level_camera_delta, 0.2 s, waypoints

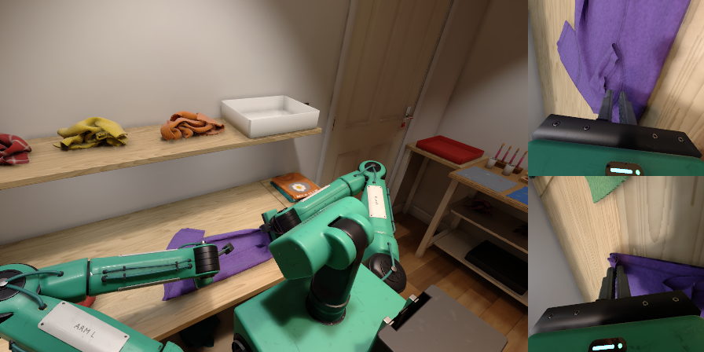R 44 725 816, -36 72 60, 38 70 -61, 4. L -178 712 581, -30 81 50, 42 58 -70, 11. Base. Camera 757, 3 51 86, 100 -7 0

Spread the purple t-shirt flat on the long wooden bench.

R500500500500500500501 L488486523493502496531
